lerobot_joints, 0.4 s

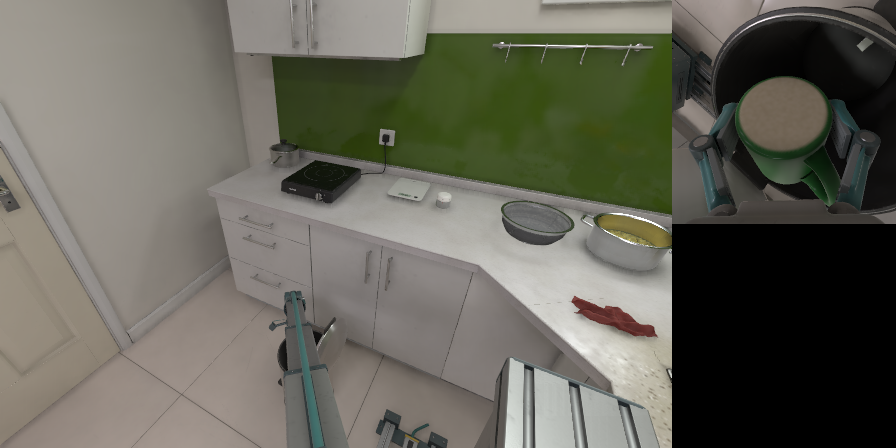R joints 50 63 233 231 3 -89 92, 527 -546 361, -24 37 -90, 54 -71 -44, 76. Torso joints 491. Base. Head -62 32. Camera -3 91 1503, 40 -75 -53, -88 -47 0
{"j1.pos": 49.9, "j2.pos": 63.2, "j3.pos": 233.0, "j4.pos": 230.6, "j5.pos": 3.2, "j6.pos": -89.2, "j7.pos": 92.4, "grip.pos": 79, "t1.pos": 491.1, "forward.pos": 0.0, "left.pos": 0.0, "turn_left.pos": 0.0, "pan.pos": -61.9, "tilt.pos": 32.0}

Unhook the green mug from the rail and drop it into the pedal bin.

{"j1.pos": 51.0, "j2.pos": 60.2, "j3.pos": 240.1, "j4.pos": 237.7, "j5.pos": 7.8, "j6.pos": -85.1, "j7.pos": 91.1, "grip.pos": 69, "t1.pos": 491.3, "forward.pos": 0.0, "left.pos": -0.1, "turn_left.pos": 0.0, "pan.pos": -61.9, "tilt.pos": 32.1}
